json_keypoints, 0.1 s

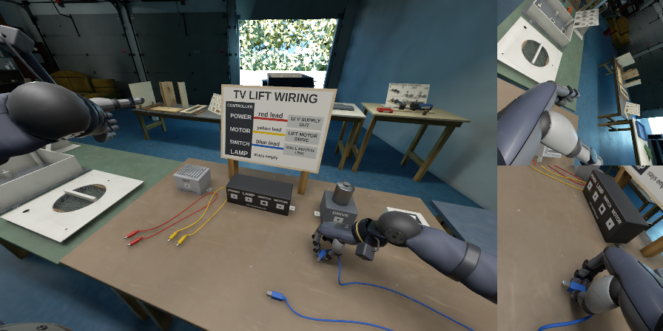R 485 -88 26, -13 9 -99, 57 82 0, 6, tips 13 35 124, 23 55 126, 5 58 124, -10 42 56, -22 42 51. L 452 470 416, 99 10 -11, 13 -91 40, 96, tips 15 12 123, 21 -106 124, 4 -106 125, -13 -107 122, -28 -104 102. Base. Head 19 32. Camera 135 29 526, 80 27 -53, 32 -95 0
{"right": {"points": [501.3, -99.4, 144.6, 477.9, -99.1, 26.2, 493.0, -77.5, 26.2], "thumb": [12.9, 35.0, 123.9], "index": [22.9, 55.2, 125.6], "middle": [4.6, 57.5, 124.3], "ring": [-10.0, 42.0, 56.1], "little": [-21.9, 41.8, 50.9]}, "left": {"points": [333.0, 458.6, 428.8, 459.3, 417.3, 439.2, 444.3, 522.6, 393.0], "thumb": [15.0, 12.0, 123.1], "index": [21.1, -105.6, 124.2], "middle": [4.0, -106.2, 125.3], "ring": [-12.6, -106.9, 121.5], "little": [-28.1, -104.4, 102.2]}, "base": [0.0, 0.0, 0.000], "head": [0.323, 0.559]}

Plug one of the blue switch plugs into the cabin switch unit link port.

{"right": {"points": [501.3, -99.4, 136.5, 479.9, -96.4, 18.1, 491.3, -80.0, 18.1], "thumb": [22.7, 79.8, 96.1], "index": [18.7, 31.5, 113.7], "middle": [5.2, 36.9, 112.4], "ring": [-10.5, 41.5, 56.8], "little": [-21.6, 41.8, 50.8]}, "left": {"points": [333.1, 458.6, 428.7, 459.4, 417.4, 439.2, 444.4, 522.7, 393.0]}, "base": [0.1, 0.0, 0.000]}
